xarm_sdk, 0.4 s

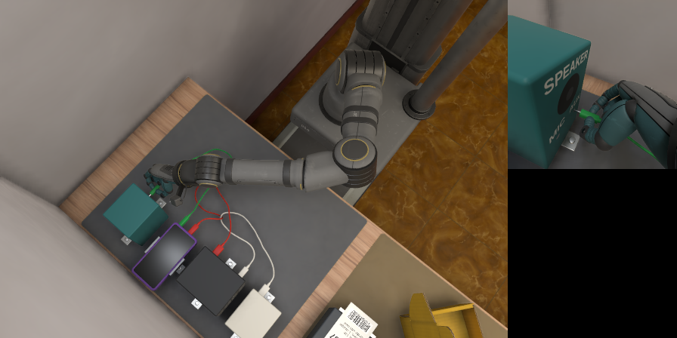R 578 -220 41, 51 -3 -86, -5 -100 0, 0, tips 15 31 90, 15 48 92, 6 38 52. Base. Camera 649 143 1158, -24 -18 -96, -64 77 1
arm.set_servo_cartesian([578.3, -219.9, 40.8, -179.9, -31.0, -3.1])
arm.set_gripper_position(0)
arm.move_thumb(14.6, 30.5, 89.9)
arm.move_index(15.4, 48.0, 91.7)
arm.move_middle(5.5, 38.3, 52.5)
base.move(0.0, 0.0, 0.0)

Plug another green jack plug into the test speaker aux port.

arm.set_servo_cartesian([584.8, -219.4, 40.8, -180.0, -31.0, -5.2])
arm.set_gripper_position(1)
arm.move_thumb(18.1, 49.1, 79.4)
arm.move_index(19.9, 29.5, 77.2)
arm.move_middle(5.5, 38.3, 52.4)
